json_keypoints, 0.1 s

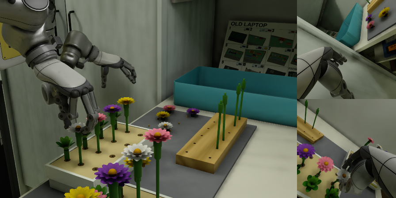R 485 -399 165, 1 0 -100, 95 -31 1, 35, tips 14 24 134, 26 75 135, 6 75 134, -11 46 60. L 394 208 71, 11 37 -92, -95 -24 -21, 104, tips 9 10 133, 25 -112 135, 6 -113 135, -11 -113 131. Base. Camera 769 -1013 459, -19 92 -34, 98 20 -1
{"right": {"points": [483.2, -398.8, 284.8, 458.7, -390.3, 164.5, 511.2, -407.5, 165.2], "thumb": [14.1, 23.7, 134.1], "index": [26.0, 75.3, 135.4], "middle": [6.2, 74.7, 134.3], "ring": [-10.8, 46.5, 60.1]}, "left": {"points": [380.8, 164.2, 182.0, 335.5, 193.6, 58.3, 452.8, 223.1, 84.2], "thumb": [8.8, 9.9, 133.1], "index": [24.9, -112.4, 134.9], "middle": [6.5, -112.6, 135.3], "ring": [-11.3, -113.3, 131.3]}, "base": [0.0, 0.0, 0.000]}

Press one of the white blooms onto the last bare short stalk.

{"right": {"points": [484.7, -401.1, 283.5, 467.1, -394.9, 163.3, 505.4, -407.5, 163.7], "thumb": [16.1, 48.0, 128.7], "index": [23.9, 63.2, 132.9], "middle": [6.3, 64.4, 131.6], "ring": [-10.8, 46.5, 60.0]}, "left": {"points": [383.1, 162.3, 181.7, 337.5, 191.9, 58.2, 454.9, 221.4, 83.8]}, "base": [-0.1, 0.0, 0.000]}
